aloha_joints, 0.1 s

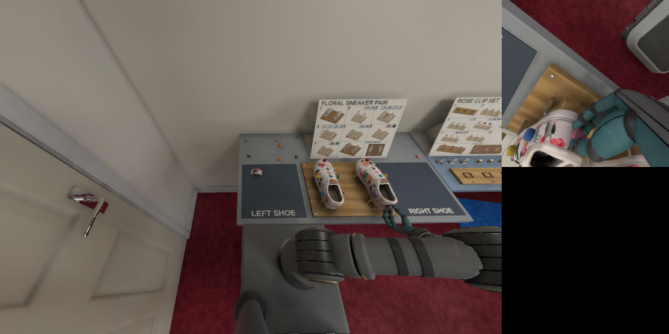R joints 96 52 8 96 55 63 60, 243 -408 884, 100 -3 -1, 0 30 -95, 10, tips 12 26 104, 20 48 106, 6 50 105. Torso joints 577. Base. Head 0 56. Camera 5 158 1537, 56 0 -83, 0 -100 0
[1.680, 0.905, 0.131, 1.670, 0.958, 1.092, 1.045, 0.12, 0.012, 0.026, 0.104, 0.020, 0.048, 0.106, 0.006, 0.050, 0.105, 0.577, 0.000, 0.000, 0.000, 0.000, 0.978]

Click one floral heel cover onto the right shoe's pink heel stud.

[1.676, 0.904, 0.133, 1.667, 0.958, 1.093, 1.046, 0.00, 0.015, 0.041, 0.100, 0.019, 0.040, 0.103, 0.005, 0.044, 0.102, 0.576, 0.000, 0.000, 0.000, 0.000, 0.978]
